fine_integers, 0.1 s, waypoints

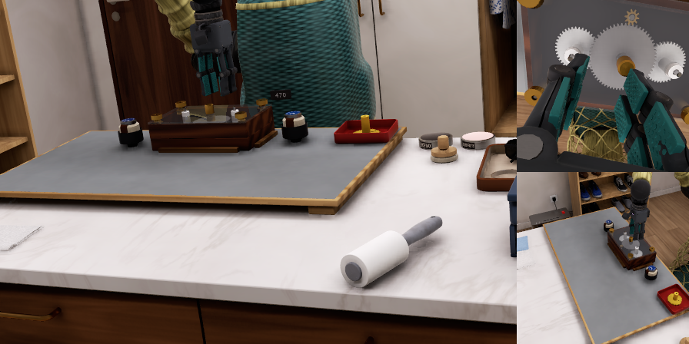R 682 -17 159, 1 0 -100, -30 -95 0, 39. Camera 2530 616 540, -91 -28 -29, -25 96 -13
68212,-1690,15897,-31021,4802,-74,3913

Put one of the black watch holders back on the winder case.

71218,-9165,15897,-31462,-110,-81,3916
